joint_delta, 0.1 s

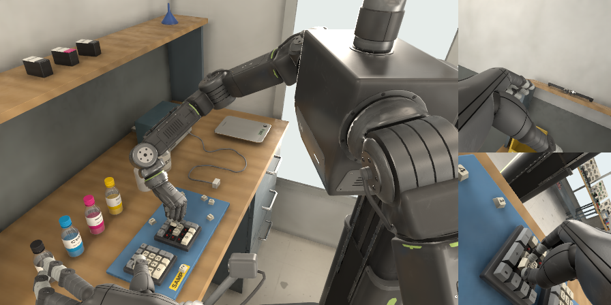R joints 54 36 -84 77 105 -75 -129, 419 -132 58, 10 22 -97, -90 43 1, 4, tips 13 28 105, 13 50 106, 5 37 59, -8 34 53, -18 33 48. L joints -17 37 31 133 82 -35 35, 446 283 423, 51 -82 -26, -82 -38 -42, 81, tips 13 10 103, 18 -89 104, 3 -89 105, -11 -90 102, -24 -88 86. Torso joints 847. Base. Camera 323 513 732, -7 -82 -57, -100 6 3

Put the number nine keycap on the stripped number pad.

R499503497498506514509496t501503499i501496499m500500500r500500500l500500500 B500500500
